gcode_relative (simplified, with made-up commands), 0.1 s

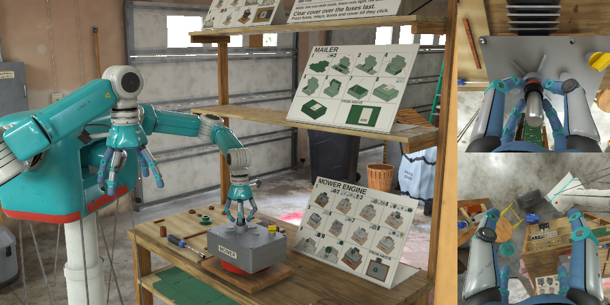R 388 -326 480, 0 1 -100, 0 100 1, 126, tips 0 -73 123, 72 0 123, 0 72 123, -72 0 123. L 455 269 188, 2 0 -100, 97 24 2, 37, tips 0 25 123, 25 0 123, 0 -25 122, -26 0 123. Base. Camera 906 -1187 751, -31 93 -21, 95 32 -2

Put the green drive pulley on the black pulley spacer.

T2 G91 G1 X-0.1 Y0.4 Z12.8 A0.0 B0.0 C0.0 S37.3
